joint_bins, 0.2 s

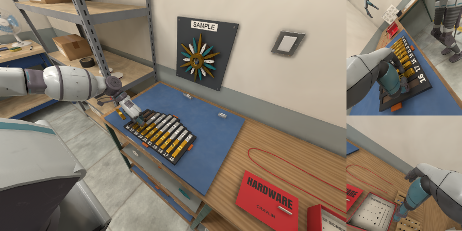R joints 14 89 20 130 -106 72 -138, 556 -414 319, 0 0 -100, 100 0 0, 119, tips 21 -14 152, 30 130 154, 6 130 155. L joints 101 96 -107 103 134 -57 -107, 451 538 37, 15 -8 -98, -5 99 -9, 5, tips 24 -40 133, 27 -75 136, 9 -55 79. Torso joints 497. Base. Head 39 44. Camera 168 51 618, 56 45 -70, 63 -78 0

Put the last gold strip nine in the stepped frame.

128 128 128 128 128 128 128 255 128 128 128 128 128 128 128 128 128 128 129 129 129 127 127 130 12 128 128 128 128 126 128 128 128 128 128 128 128 128 128 128
